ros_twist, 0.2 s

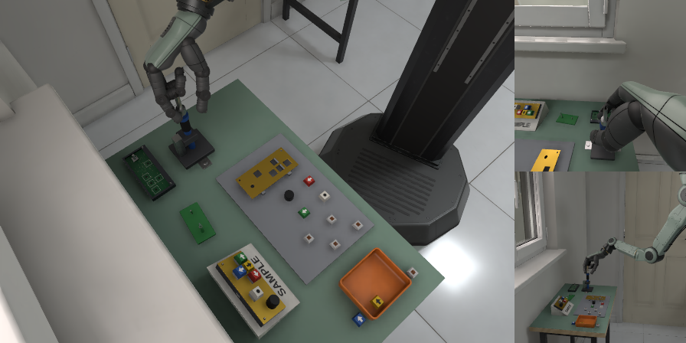R 552 -428 943, 32 45 -83, 82 -57 1, 14, tips 19 35 148, 20 83 151, 8 53 90, -14 48 80. Camera 859 -96 1492, -41 -25 -88, -50 87 -2

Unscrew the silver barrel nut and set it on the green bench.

twist: {linear: {x: 0.166, y: -0.083, z: -0.001}, angular: {x: 0.00, y: 0.00, z: -0.01}}
gripper: {position: 0.010}
thumb: {thumb_x: 0.000, thumb_y: 0.000, thumb_z: 0.000}
index: {index_x: 0.003, index_y: -0.014, index_z: -0.004}
middle: {middle_x: 0.000, middle_y: 0.000, middle_z: 0.000}
ring: {ring_x: 0.000, ring_y: 0.000, ring_z: 0.000}
